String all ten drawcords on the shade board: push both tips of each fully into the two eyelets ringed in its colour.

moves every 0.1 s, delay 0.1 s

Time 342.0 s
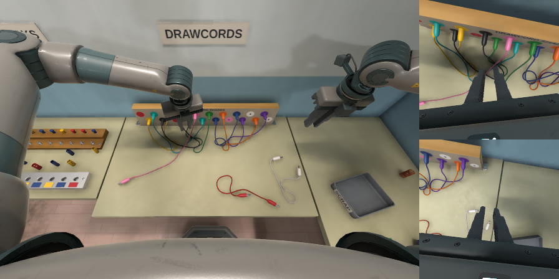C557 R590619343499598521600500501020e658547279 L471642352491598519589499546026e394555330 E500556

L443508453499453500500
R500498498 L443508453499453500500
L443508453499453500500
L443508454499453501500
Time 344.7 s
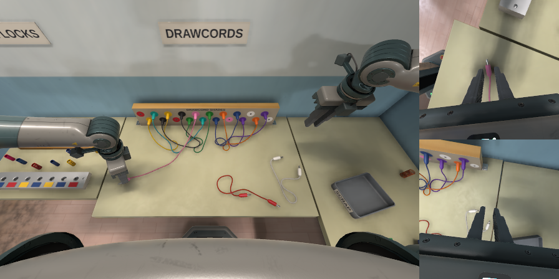C557 R590619343500598521600500501020e658546279 L417662308482598490450500587026e353569292 E500556

L500513499
hold
L499501499500500500474
hold
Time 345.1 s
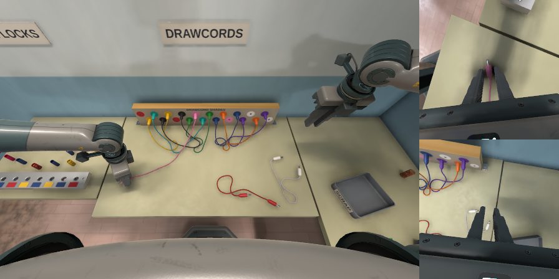C557 R590619343500598521600500501020e658546278 L418666308482598489450500586026e353571292 E500556

hold
hold
L500497499
L503483500500503500500
L508467503500508500500
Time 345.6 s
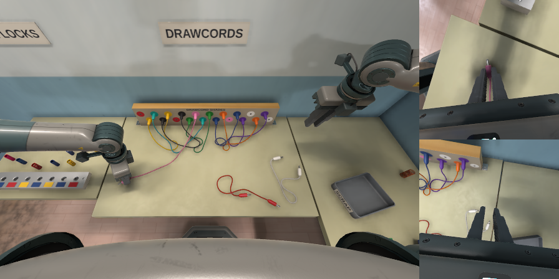C557 R590619343500598521600500501020e658546278 L417666308482598489450500586012e353571292 E500556

L522455510500517500500e512479524
L538453518500526500500e528479542
L554463526500533500500e546484558
L564476530500536500500e558491563
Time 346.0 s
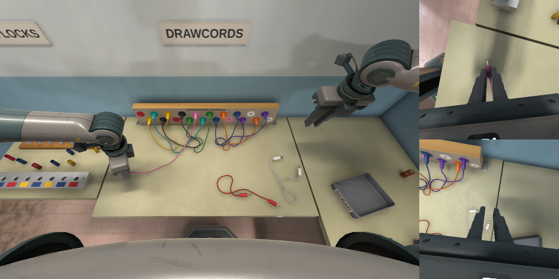C557 R590619343500598521600500501020e659546279 L425653312480598494468500595012e360565303 E500556

L569487533500537500500e565495562
L571492533500537500500
L571493534500537500500
L571493533500537499500
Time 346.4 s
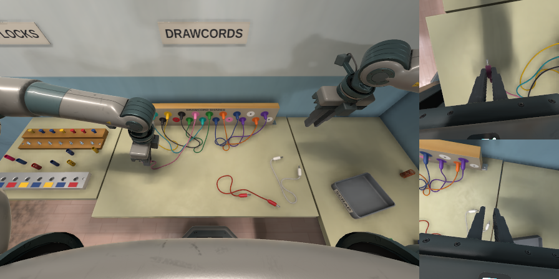C557 R590619343500598521600500501020e658546278 L447648322479598502510500600012e382563322 E500556

L571493534500537499500
R499499499 L571493534501537499500e565490531
L571494534501537499500
L571494534501537499500
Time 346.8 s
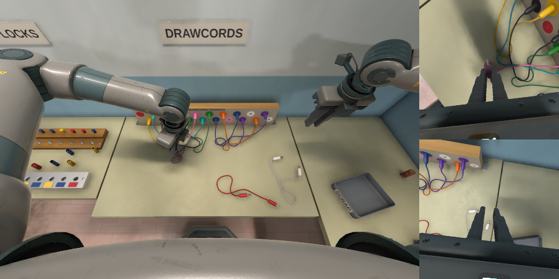C557 R590619343500598521600500501020e658546278 L471646334481598510550501587012e404560334 E500556

L571494534501537499500
L571493534501537499500
L571493534501537499500
L571494534500537499500
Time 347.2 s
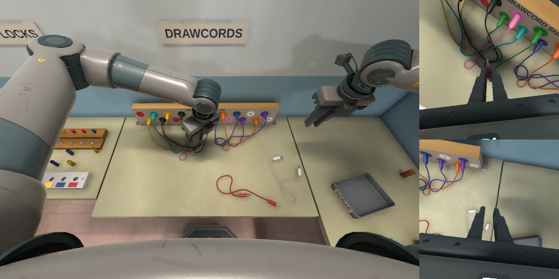C557 R590619343500598521600500501020e658546278 L494644346487598517581501559012e423558339 E500556

L569498536500538499500
L565504538501537499500
L550518539501533499500
L533531539501526498500
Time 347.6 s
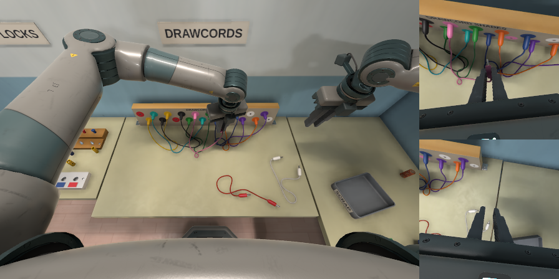C557 R590619343500598521600500501020e658546278 L517644358495598520598501520012e439558340 E500556

L515536533501517499500
L505533526
L499521515
L498511506
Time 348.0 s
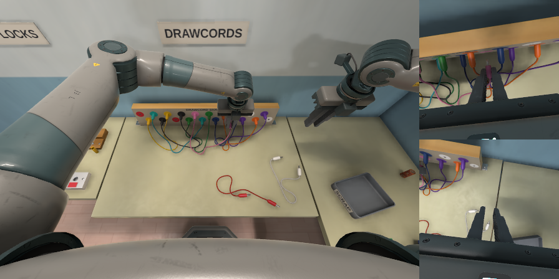C557 R589619343500598521600500501020e658546278 L524655368499598521600501501012e444565339 E500556

L498503501
hold
hold
hold
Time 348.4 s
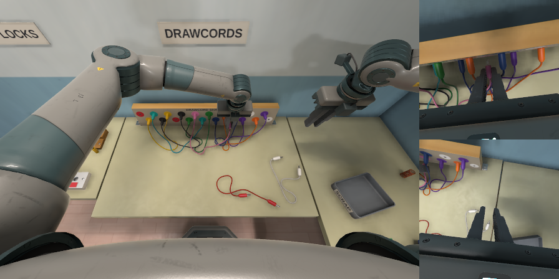C557 R590619343500598521600500501020e658546278 L523657370500598521600500501012e444565340 E500556

hold
hold
L498498498
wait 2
L498499499
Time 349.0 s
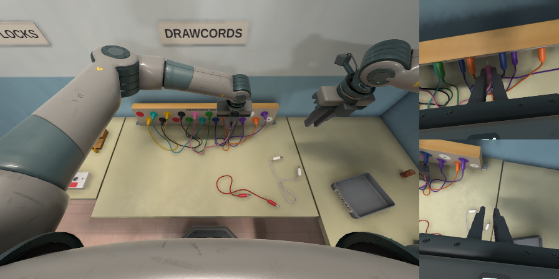C557 R590619343500598521600500501020e658546278 L523657369500598521600500501012e443565340 E500556

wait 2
L500499502
L500499505500500499500
L500499509
L500499511
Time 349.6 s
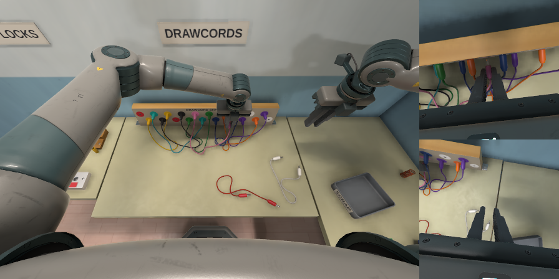C557 R590619343500598521600500501020e658546278 L523657371500598521600500501012e443565340 E500556

L499499513
L499499516
L499499519
L499499521501500500500
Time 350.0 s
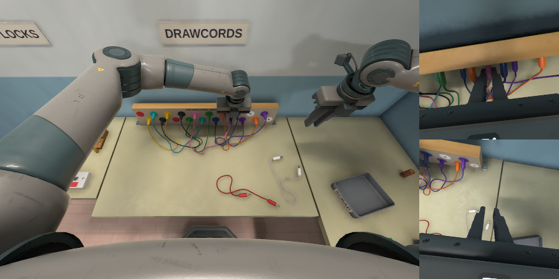C557 R590619343500598521600500501020e658546279 L523657375500598519600500501012e445566340 E500556

L498499520
hold
hold
hold
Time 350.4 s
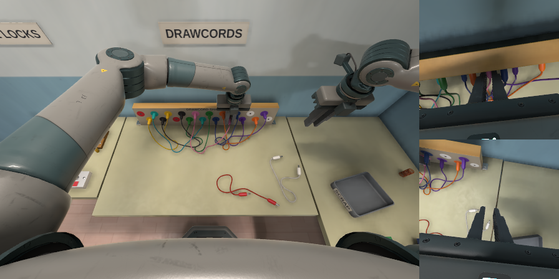C556 R590619344500598521600500501020e658546280 L524657377500599517600500500012e446566341 E500556

hold
L499499508
L499499502
L499499498
L499498496
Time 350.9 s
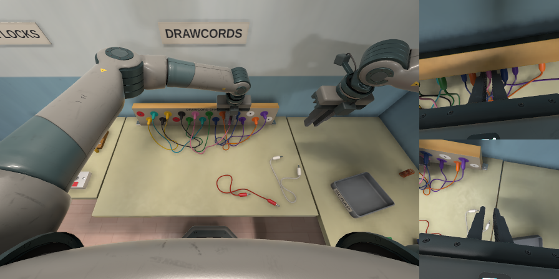C557 R590619343500598521600500501020e658546279 L523657376500598519600500501012e445566340 E500556

L499498496
hold
hold
hold
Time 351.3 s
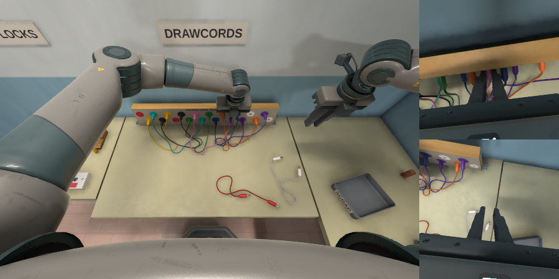C557 R590619343500598521600500501020e658546278 L523657374500598520600500501012e444565339 E500556

hold
L499498496
L499498496500500500510
L499498496500500500505
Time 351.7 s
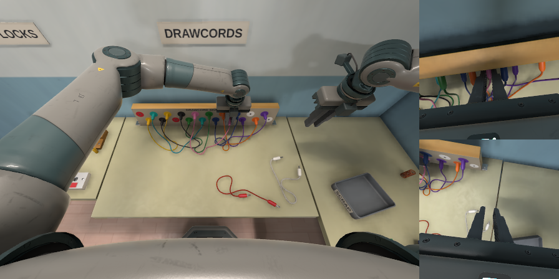C557 R590619342500598521600500501020e658546278 L523657374500598520600500501019e444565339 E500556

hold
hold
R499502497500501500506 L498491495
R500507493 L499478489
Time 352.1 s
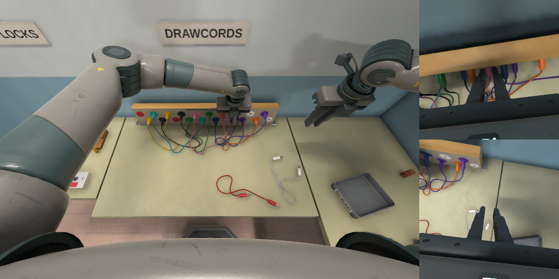C557 R590619343500598521600500500023e658546278 L523656374500598520600500501017e444565340 E500556

R500511489500502500500 L495465478
R500513486500503500500 L487457466
R500515485 L470459462
R500517483500504500500 L452466466
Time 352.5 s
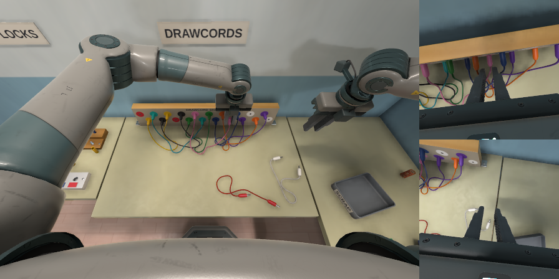C557 R590623339500598521600501498026e658548276 L520644365501598521600499500017e437557340 E500556

R501519482500504499500 L437474474
R501521481500505499500 L429480480
R501522480500504500500 L425483483e430481486
R501523479500505500500 L424485485e429484481
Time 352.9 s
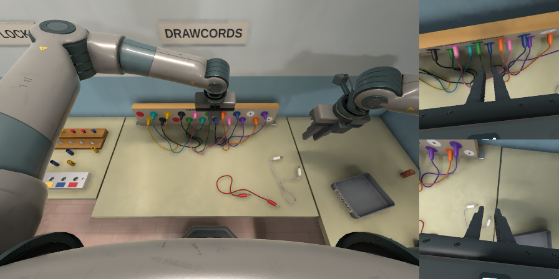C557 R591630333502598521600500493026e660551274 L499637358501598521600499500017e416551338 E500556

R501523479500505500500e503507492 L424485485e428485476
R501523479500505500500 L424485485e430488472
R501523480500504500500 L424484486
R501524480500504500500 L424486485
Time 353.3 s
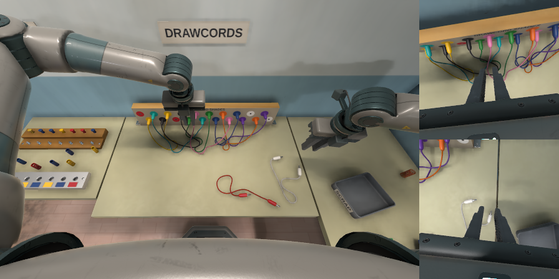C557 R591638327502598521599500487026e661554271 L475632354501598521600499500017e392546329 E500556

R501525481500505500500 L424486485
R501524483500505500500 L425485486
R501524485500505500500 L425484486e436491447
R501524486500504500500 L426485486e441492444
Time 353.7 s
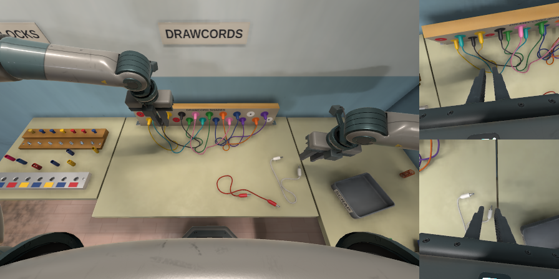C557 R592647322503598520598500482026e662557269 L451627349501598521600499500017e370544313 E500556

R501523487500504500500 L426485486e445493440
R500522489500503500500 L426485485
R500520491500503500500 L428485486
R500517494 L433486487
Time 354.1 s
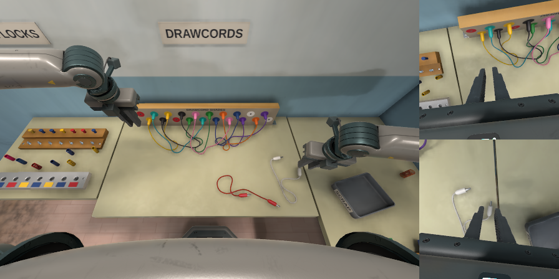C557 R593654318504598520598500478026e662560269 L427622345501598521600499500017e352542292 E500556

R500515496 L443488489
R500514497 L455491491
R500512497 L470493494
hold
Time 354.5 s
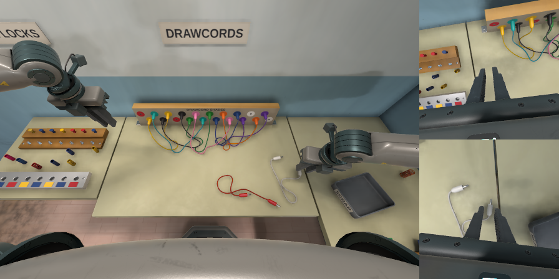C557 R593659317504598520597500477026e662562270 L410619342501598521600499500017e343544276 E500556

L494498498
hold
hold
hold
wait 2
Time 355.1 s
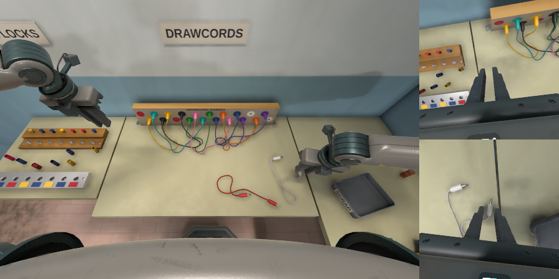C557 R593660317504598520597500477026e661563270 L409619342500598520600500501017e342544275 E500556

L501500499
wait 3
R501510499
R501518499500499500500
R501520499
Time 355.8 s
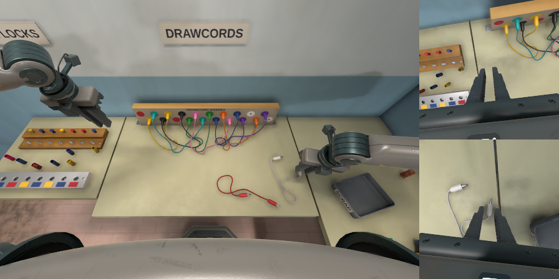C557 R593662317504598520597500477026e661564271 L409619342500598520600500501017e342544275 E500556

R500513499
R500506500
R500502499500500500474
hold
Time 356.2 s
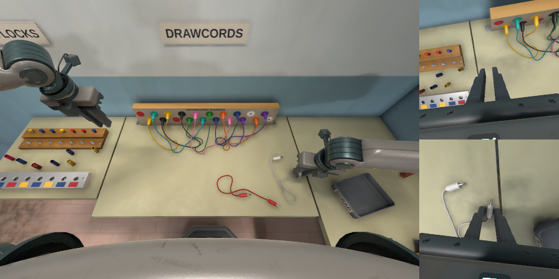C557 R593666317504598520598500478026e661565272 L409619342500598520600500501017e342544275 E500556

R500499499
hold
R500496500
R499483502501499500500
R497468506
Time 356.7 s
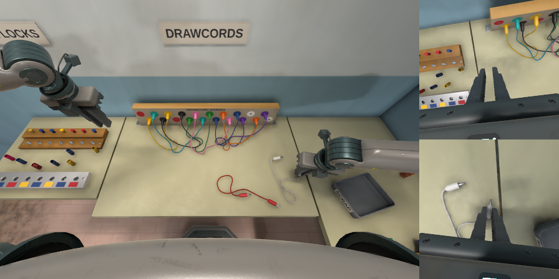C557 R593666317504598520598500478012e661565271 L409619342500598520600500501017e342544275 E500556

R490454518500496500500e498480511
R483450532500494500500
R475457548500492499500 L500499499
R470468558500492499500
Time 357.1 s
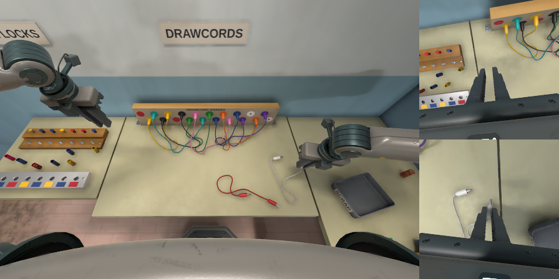C557 R590652324503598521599500483012e659559277 L409619342500598521600500501017e342544276 E500556

R466478564500492500500
R465484567500492500500
R467490568501492500500e464495555
R469499566501492500500e462497552
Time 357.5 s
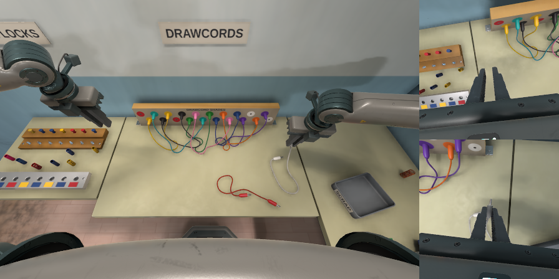C557 R579645345502598520600500492012e649556295 L409619342500598520600500501017e343544275 E500556

R476514560501493500500
R484528552501494501500
R493534538
R499531526
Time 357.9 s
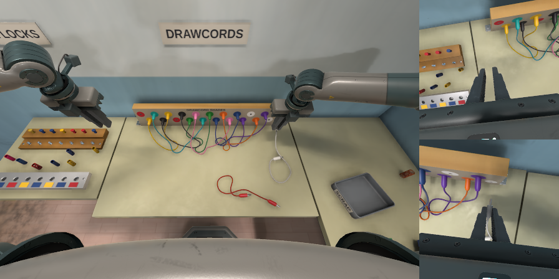C557 R571650364500598519600500500012e639559308 L409619342500598520600500501017e343544275 E500556

R501520514
hold
hold
hold
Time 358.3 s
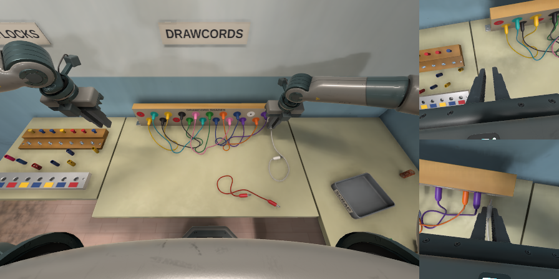C557 R571657370500598520600500501012e636562309 L409619341500598520600500501017e342544275 E500556

hold
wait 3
R502499499
hold
R501499499
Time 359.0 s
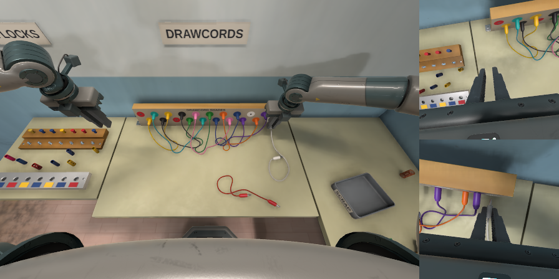C557 R571657370500598521600500501012e637562309 L409619341500598520600500501017e343544275 E500556

hold
hold
R500499502
R500499506
R500499509
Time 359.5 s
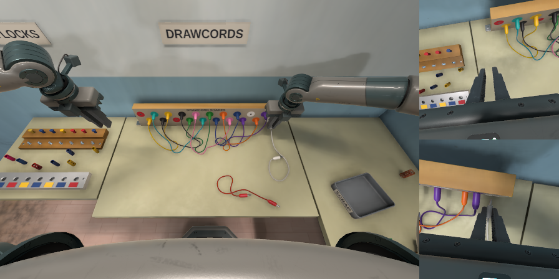C557 R571657371500598521600500501012e636562310 L409619341500598520600500501017e343544275 E500556

R500499511
R500499514
R500499516
R500499519
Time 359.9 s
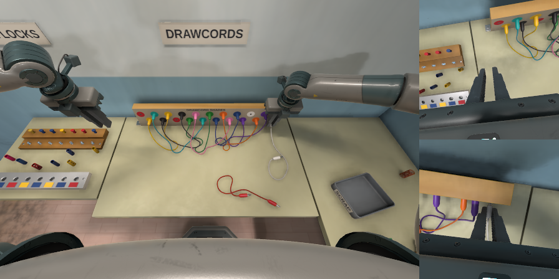C557 R571657374500598519600500500012e634562312 L409619342500598521600500501017e342544275 E500556

R500499520501500500500
R500499519
hold
hold
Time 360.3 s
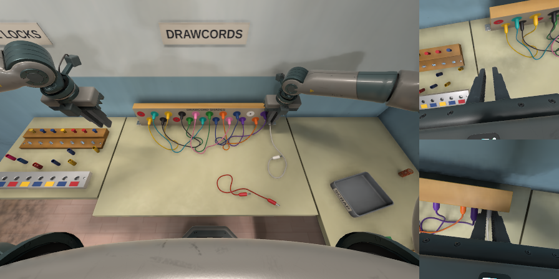C556 R571657378500599517600500500012e632563315 L409619343500598521600500501017e343544277 E500556

hold
hold
R500499507
R500499501
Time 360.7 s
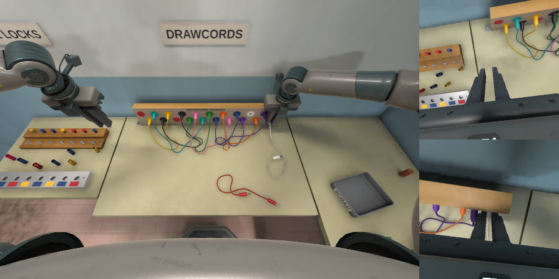C556 R571657378500599516600500500012e632563315 L409619343500598521600500501017e343544277 E500556

R500499498
R500499496
R499498496
hold
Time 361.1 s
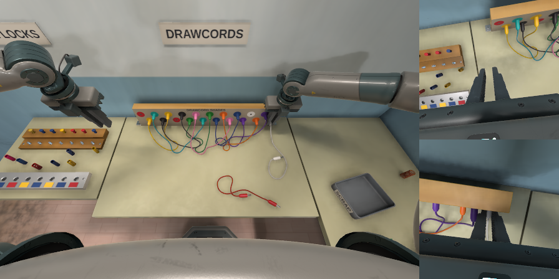C557 R571657375500598519600500500012e634562312 L409619341500598520600500501017e342544275 E500556

hold
hold
hold
R499498496501500500510
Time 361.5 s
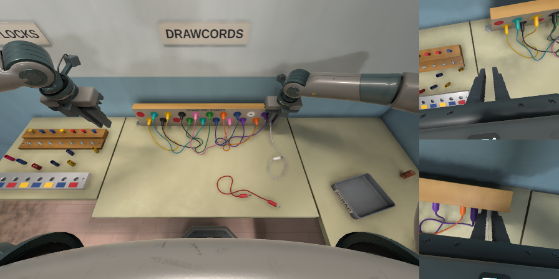C557 R571657375500598520600500500012e634562311 L409619341500598520600500501017e342544274 E500556

R499498496500500500505
hold
hold
R500492495
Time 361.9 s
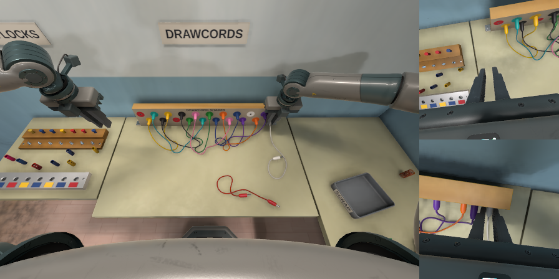C557 R571657375500598520600500500017e634562312 L409619341500598521600500501017e343544275 E500556

R501479489
R501468479501506500500
R502464469501518500500e511482491
R501471460500531500500
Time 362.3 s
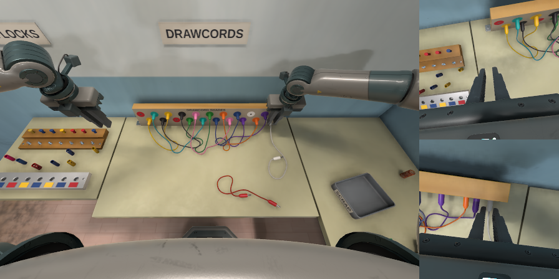C557 R571649369501598520600500494017e637559309 L409619341500598520600500501017e342544275 E500556

R502482454500540500500
R502493451499545500509
R502502451500546500500
R503508451500547500500
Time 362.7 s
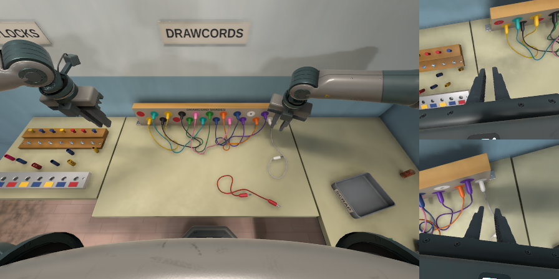C557 R572644355510598518586500449026e639558307 L409619342500598520600500501017e343544275 E500556

R503514451500547500500e497515501
R503519454500547500500
R502525457499547500500
R502530465499540500500
